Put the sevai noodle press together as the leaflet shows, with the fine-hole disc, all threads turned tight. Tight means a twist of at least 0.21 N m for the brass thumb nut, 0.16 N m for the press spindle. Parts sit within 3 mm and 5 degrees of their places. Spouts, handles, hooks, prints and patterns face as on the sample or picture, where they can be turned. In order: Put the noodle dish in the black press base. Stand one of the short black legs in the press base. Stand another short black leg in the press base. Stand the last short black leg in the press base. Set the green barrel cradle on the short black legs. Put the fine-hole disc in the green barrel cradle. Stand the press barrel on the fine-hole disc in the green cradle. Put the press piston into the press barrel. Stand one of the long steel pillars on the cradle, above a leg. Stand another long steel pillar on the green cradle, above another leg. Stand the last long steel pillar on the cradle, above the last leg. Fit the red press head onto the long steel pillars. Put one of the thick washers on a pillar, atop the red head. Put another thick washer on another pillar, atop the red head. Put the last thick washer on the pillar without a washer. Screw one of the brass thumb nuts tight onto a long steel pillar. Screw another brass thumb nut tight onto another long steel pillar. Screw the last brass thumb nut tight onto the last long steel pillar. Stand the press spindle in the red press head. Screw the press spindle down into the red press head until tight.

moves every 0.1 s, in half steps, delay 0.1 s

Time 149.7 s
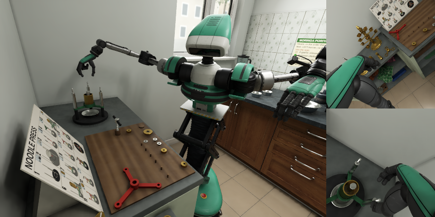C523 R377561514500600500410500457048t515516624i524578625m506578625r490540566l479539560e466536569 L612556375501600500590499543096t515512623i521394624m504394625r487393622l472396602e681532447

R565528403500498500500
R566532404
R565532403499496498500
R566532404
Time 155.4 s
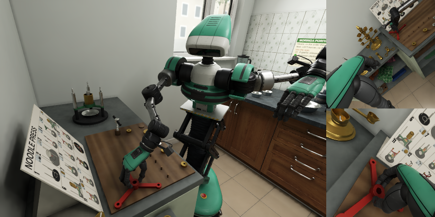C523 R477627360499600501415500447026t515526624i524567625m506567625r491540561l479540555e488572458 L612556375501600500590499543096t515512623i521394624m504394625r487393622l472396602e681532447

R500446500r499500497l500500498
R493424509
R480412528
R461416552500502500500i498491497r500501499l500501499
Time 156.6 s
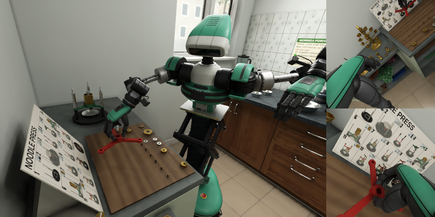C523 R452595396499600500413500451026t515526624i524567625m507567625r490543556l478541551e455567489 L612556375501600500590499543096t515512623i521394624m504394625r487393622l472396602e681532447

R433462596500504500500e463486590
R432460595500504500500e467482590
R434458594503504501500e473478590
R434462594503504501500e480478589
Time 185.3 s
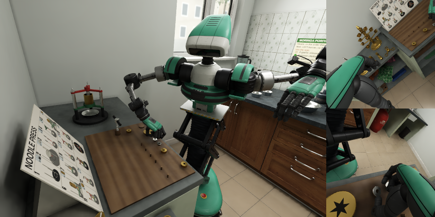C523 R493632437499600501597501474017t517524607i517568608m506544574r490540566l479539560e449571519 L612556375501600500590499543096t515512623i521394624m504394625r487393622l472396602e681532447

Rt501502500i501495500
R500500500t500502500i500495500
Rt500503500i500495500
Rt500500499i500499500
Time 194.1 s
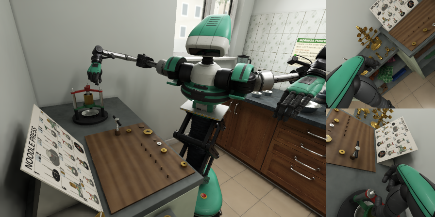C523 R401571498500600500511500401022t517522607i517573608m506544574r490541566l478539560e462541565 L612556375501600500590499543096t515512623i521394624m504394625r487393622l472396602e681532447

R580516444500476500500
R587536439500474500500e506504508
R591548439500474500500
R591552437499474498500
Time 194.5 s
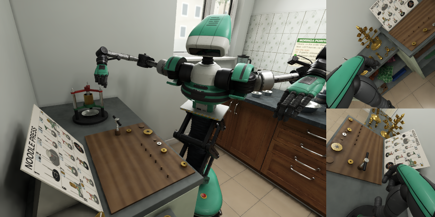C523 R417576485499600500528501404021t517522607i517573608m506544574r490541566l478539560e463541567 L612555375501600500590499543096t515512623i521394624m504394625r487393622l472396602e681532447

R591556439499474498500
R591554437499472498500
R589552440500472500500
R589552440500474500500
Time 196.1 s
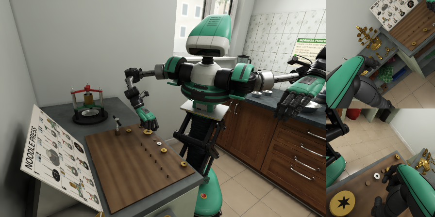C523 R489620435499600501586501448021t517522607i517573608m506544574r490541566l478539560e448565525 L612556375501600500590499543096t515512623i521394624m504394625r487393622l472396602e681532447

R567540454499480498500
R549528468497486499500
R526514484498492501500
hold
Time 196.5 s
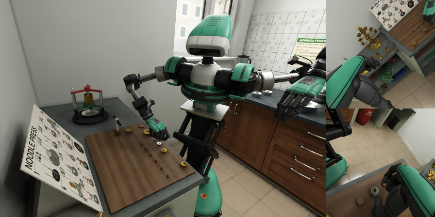C523 R499627428499600501591501458021t517522607i517573608m506544574r490541566l478539560e450571513 L612556375501600500590499543096t515512623i521394624m504394625r487393622l472396602e681532447

hold
hold
R500500500
R499508498
R500520500
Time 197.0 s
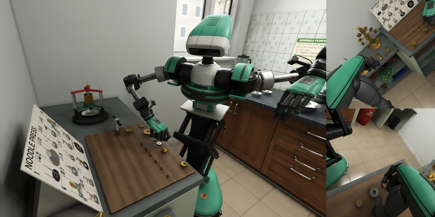C523 R499627428499600501591501458021t517522607i517573608m506544574r490541566l478539560e450571513 L612556375501600500590499543096t515512623i521394624m504394625r487393622l472396602e681532447

R498532501t501505500i501495500
R498534501
R500526500t500504500i500495500
Ri501495500
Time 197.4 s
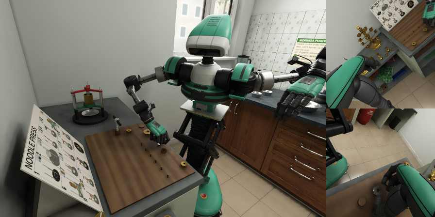C523 R499633428499600501591501458015t518526607i517568608m506544574r490541566l478539560e451574513 L612556375501600500590499543096t515512623i521394624m504394625r487393622l472396602e681532447

R500504500t500501500i501495500
Rt500502500i501495500
Rt500503500i500495500
Rt500500499i500499500
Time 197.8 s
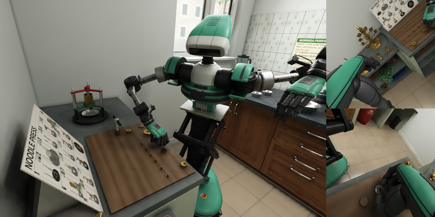C523 R499634428499600501591501458011t517527607i518563608m506544574r490541566l478539560e451574513 L612556375501600500590499543096t515512623i521394624m504394625r487393622l472396602e681532447

Rt500502498i500498498m500500499r500500499l500500499
R498498501t500503498i500497498m500500497r500500497l501500497
R500494500t501505499i501496498e497490499
R500486500i501495498m500500497r500500497l501500497
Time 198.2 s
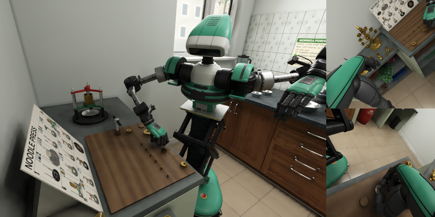C523 R499633428499600501591501458010t517529606i518563608m506544572r490541564l479539558e451573513 L612556375501600500590499543096t515512623i521394624m504394625r487393622l472396602e681532447

R500470500t500505498i501493498m500500497r500500497l500500498
R499456503t500506497i501492497m500500497l500500498
R489436509500504500500m500500497r500500497l500501498
R476424519500508500500
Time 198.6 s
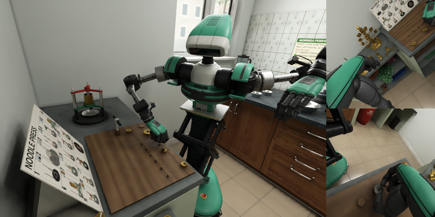C523 R499627428499600501591501458009t518529607i518562608m506544568r490540561l479539555e449570514 L612556375501600500590499543096t515512623i521394624m504394625r487393622l472396602e681532447

R450424537500516500500m500500497r500501497l501501498
R432432549500524500500
R417440560502528499500m500500497r500501498l500501498
R414446563501530497500
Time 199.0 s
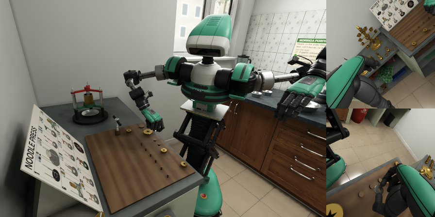C523 R488612435499600500584501446009t518529607i518563608m506544565r490541558l479541553e448562529 L612556375501600500590499543096t515512623i521394624m504394625r487393622l472396602e681532447

R412452564502530499500
R412454564500530500500m500501499r500501499l500501499
R412454564500530500500
R410454565500530500500
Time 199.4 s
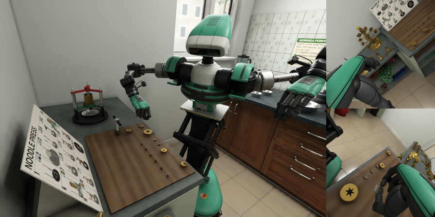C523 R473603447500600500573500432009t518529607i518563608m506544563r490542557l478542552e450554544 L612556375501600500590499543096t515512623i521394624m504394625r487393622l472396602e681532447

R409454563502530499500
R409454563502530499500
R411454562502530499500e534472555
R410454565501530502500e533482547
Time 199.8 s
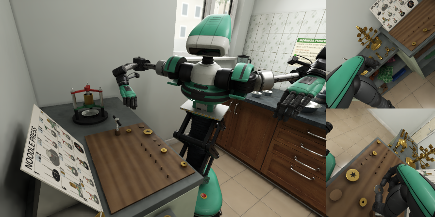C523 R453593462500600500555500417010t518529607i518563608m506545563r490542556l478542551e459544561 L612556375501600500590499543096t515512623i521394624m504394625r487393622l472396602e681532447

R412454564501530502500e533482542
R412454564500530500500e530480535
R412456564502530499500e524486526
R409452563502530499500e516492517
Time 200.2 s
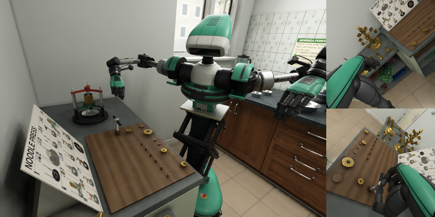C523 R435584475500600500536499407010t518529607i518563608m506545563r490542556l478542551e465540569 L612556375501600500590499543096t515512623i521394624m504394625r487393622l472396602e681532447

R409452563502530499500e512494512
R410454565501530502500e508496508
R412456564501530502500
R412454564501532502500
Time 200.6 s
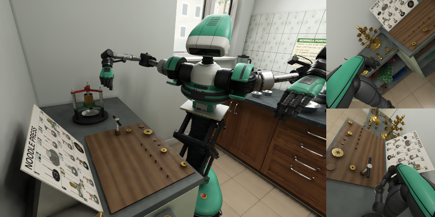C523 R418574488500600500516500401010t518529607i518563608m506545563r490542556l478542551e467540570 L612556375501600500590499543096t515512623i521394624m504394625r487393622l472396602e681532447

R412454564500532500500
R412454564500530500500
R411454562502530499500
R409454563503530501500
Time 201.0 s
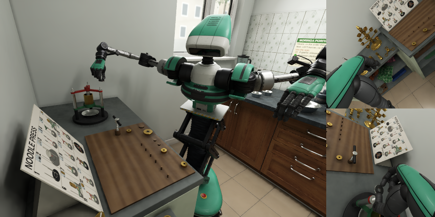C523 R400565502501600499495499400010t518529607i518563608m506545563r490542556l478542551e464540568 L612556375501600500590499543096t515512623i521394624m504394625r487393622l472396602e681532447

R409454563503530501500
R409458563501530502500
R408472564501532502500
R409494563501532502500
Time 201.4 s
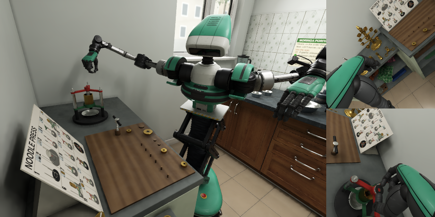C523 R383556515501600499474500403010t518529607i518563608m506545563r490542556l478542551e456543557 L612556375501600500590499543096t515512623i521394624m504394625r487393622l472396602e681532447

R426532551503526501500
R446562536503518501500
R468568522
R487554510501504502500
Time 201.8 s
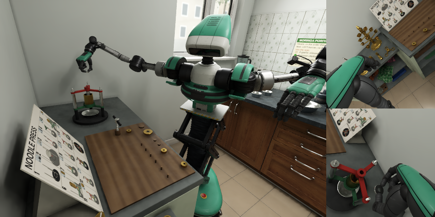C523 R370564524501600500459500409010t518529607i518563608m506545563r490542556l478542551e453545552 L612556375501600500590499543096t515512623i521394624m504394625r487393622l472396602e681532447

R496532502t499505497r499501499
R500512500
hold
hold
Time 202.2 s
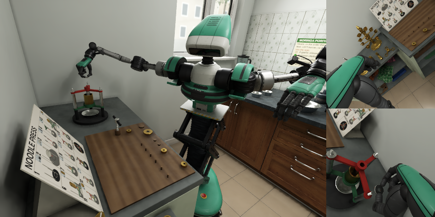C523 R369570525501600500458500409010t518529607i518563608m506545563r490543556l478542551e454545554 L612556375501600500590499543096t515512623i521394624m504394625r487393622l472396602e681532447

hold
R500516500
R499530503
R499536503
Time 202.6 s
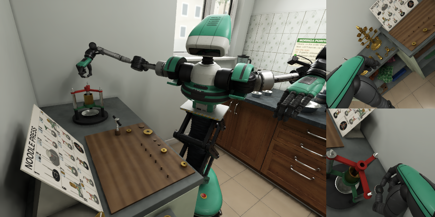C523 R369571525500600500458500409010t517529607i518563608m506545563r490543556l478542551e455545556 L612556375501600500590499543096t515512623i521394624m504394625r487393622l472396602e681532447

R500530500
R500520500
R500512500
R500506500
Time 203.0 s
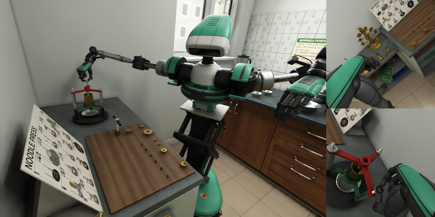C523 R369577525500600500458500409010t517529607i518563608m506545563r490543556l478542551e456544557 L612556375501600500590499543096t515512623i521394624m504394625r487393622l472396602e681532447

R502506499
R500508500
R500508500
hold
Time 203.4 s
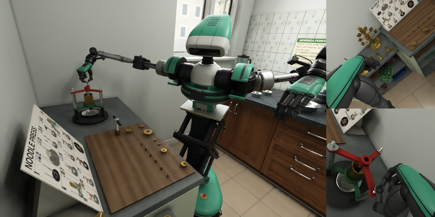C523 R369578526500600500458500409010t517529607i518563608m506545563r490543556l478542551e457544558 L612556375501600500590499543096t515512623i521394624m504394625r487393622l472396602e681532447

hold
R500500500
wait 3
R500512500
R502522499t499504498i501494497
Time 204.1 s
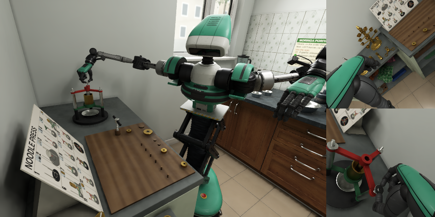C523 R368579525500600500458500409010t517529607i518563608m506545563r490543556l478542551e457544558 L612556375501600500590499543096t515512623i521394624m504394625r487393622l472396602e681532447

R500520500t500501499i501498499
R500510500t500499500i500501500
Rt500498500
Rt500497500i499503500
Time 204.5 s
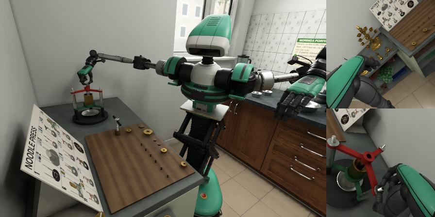C523 R369582525500600500458500409010t517529607i518563608m506545563r490543556l478542551e457544559 L612556375501600500590499543096t515512623i521394624m504394625r487393622l472396602e681532447

Rt500497500i499504500m500499503r500499502l500499501
Rt500505499i500499499m500499511r501497510l501497509
Rt500504498i501495498m500499510l501497508
Rt500502500i500497500m500500507r500499507
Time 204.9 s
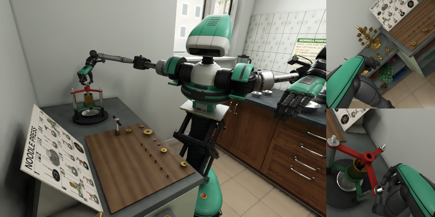C523 R369582525500600500458500409013t517527607i517566608m507544567r490541559l478541554e457544559 L612556375501600500590499543096t515512623i521394624m504394625r487393622l472396602e681532447

Rt500503500i500497500
hold
Rt500501500i500499500
Rt500501499i500497499m500500499r500500499
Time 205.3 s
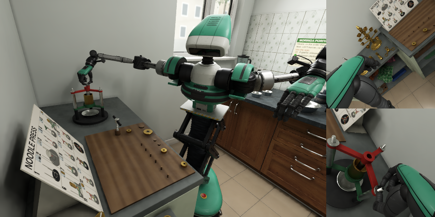C523 R369582525500600500458500409005t517532606i518561608m507544574r490540566l479539559e457544559 L612556375501600500590499543096t515512623i521394624m504394625r487393622l472396602e681532447

Rt500500501i500499500m499500500r500500501
Rt500501500i500499500r500501500
Ri500501500m500500501r500500501
R501502502
R503506501i500501500
R502506499
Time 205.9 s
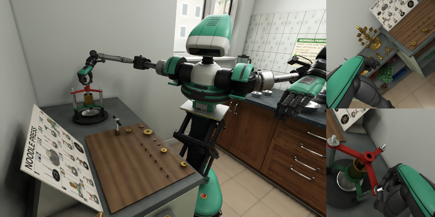C523 R369583526500600500458500409004t517533606i518561607m506543574r490540567l479539559e457543559 L612556375501600500590499543096t515512623i521394624m504394625r487393622l472396602e681532447

R504504498
hold
R498504501i499500501
R494504502
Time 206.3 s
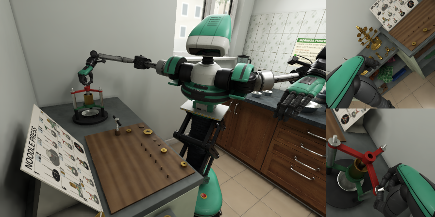C523 R369583525500600500458500409003t517534606i518560607m506543574r490540567l479539559e458543560 L612556375501600500590499543096t515512623i521394624m504394625r487393622l472396602e681532447

R493504503t500499501
Ri499501502
hold
hold
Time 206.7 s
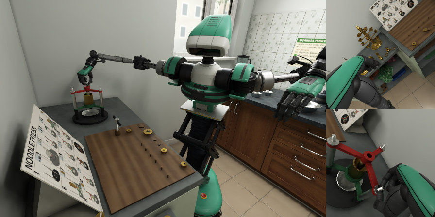C523 R368583526500600500458500409003t517533606i518560607m506543574r490540567l479539559e457544559 L612556375501600500590499543096t515512623i521394624m504394625r487393622l472396602e681532447

Ri499502502
R498496501t500496501i499506502
R498482501
R499458498i499506501
R502434499t500500499i500501499
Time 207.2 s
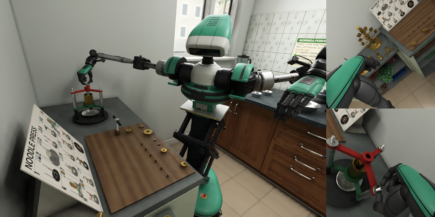C523 R368579526500600500458500409010t517530607i517565609m506543574r490540567l479539559e456544558 L612556375501600500590499543096t515512623i521394624m504394625r487393622l472396602e681532447

R502428499i500498498
R503436501i500498499
R500460500
R500480500i500499500
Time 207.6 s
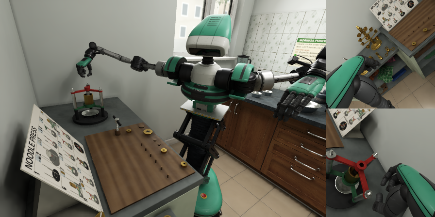C523 R369567525500600500458500409009t517530606i518564608m506543574r490540567l479539559e454545553 L612556375501600500590499543096t515512623i521394624m504394625r487393622l472396602e681532447

R500496500
hold
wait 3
Rt500497505i500503505m500500504
Rt501486514i499516515m499504521
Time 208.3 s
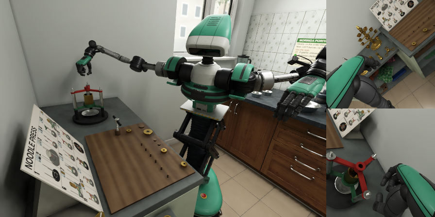C523 R369567525500600500458500409009t517530606i518564608m506543574r490540567l479539559e453545552 L612556375501600500590499543096t515512623i521394624m504394625r487393622l472396602e681532447

Rt502470517i500530516m498525542
Rt500467512i506535509m499555544
Rt498475504i505521502m501552527
Rt497487499i505507500m502536507
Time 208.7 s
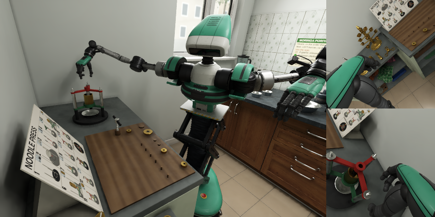C523 R369567525500600500458500409078t518498625i520600626m504581624r490540567l479539559e453545552 L612556375501600500590499543096t515512623i521394624m504394625r487393622l472396602e681532447

Rt497493498i503503499m501516499
Ri502503499
hold
hold
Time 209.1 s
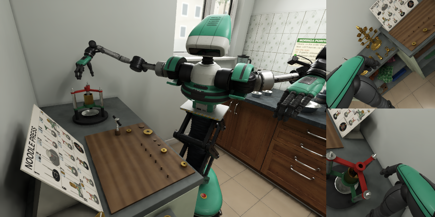C523 R369567525500600500458500409096t515488623i524605625m506606625r490540567l479539559e453545552 L612556375501600500590499543096t515512623i521394624m504394625r487393622l472396602e681532447

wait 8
R505478496t500507501i500495501m500497500
R515460489t500512501i500489501m500492500
R539456468t500516501i500486501m500487500
R565472448503498501500t500514500i500488500m500487500e542476573
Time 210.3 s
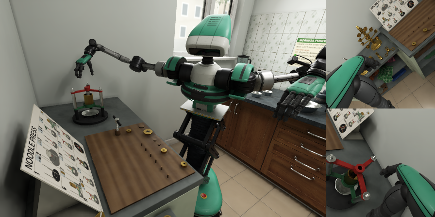C523 R370563524500600500458500409092t515494624i524599625m506603625r490540567l479539559e453545552 L612556375501600500590499543096t515512623i521394624m504394625r487393622l472396602e681532447

R584496431t500513500i500489500m500487500e558464584
R593516427499496498500t500513500i500489500m500488500
R594530425t500506500i500488500m500488500
R592536426t500504500i500495500m500490500
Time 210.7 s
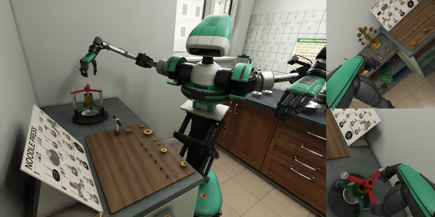C523 R386561510499600502460501409054t515514624i524582626m506584625r490540567l479539559e465538568 L612556375501600500590499543096t515512623i521394624m504394625r487393622l472396602e681532447

R590538426497498499500t500503500i500496500m500495500
R590536426497496499500i500498500m500497500
R590534426t500501500m500499500r500500499
R590534426499496498500t501507499i500495499m500496499r500500498l500500499
